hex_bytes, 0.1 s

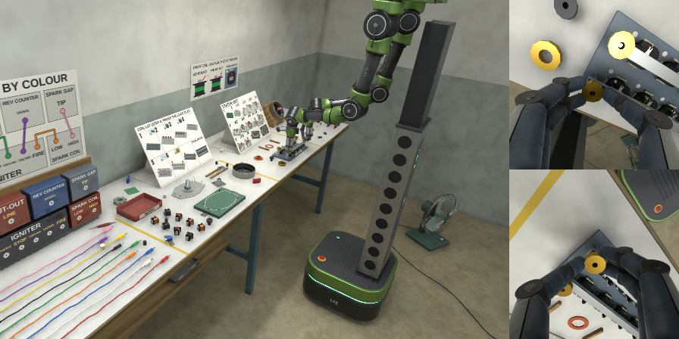R 385 850 2192, 1 100 -2, 38 -2 -93, 17, tips 0 -18 145, 12 15 146, -12 16 147. L 267 849 1992, 0 100 -2, 13 2 99, 17, tips 0 18 145, 12 -17 146, -12 -16 146. Base. Camera 914, 4 45 89, 100 -9 0

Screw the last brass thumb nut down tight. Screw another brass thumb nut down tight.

8038017FB7FC7FBAC0FCC8008008008008008008008008007FA80180580080CABCFB3800800800800800800800800800800800800
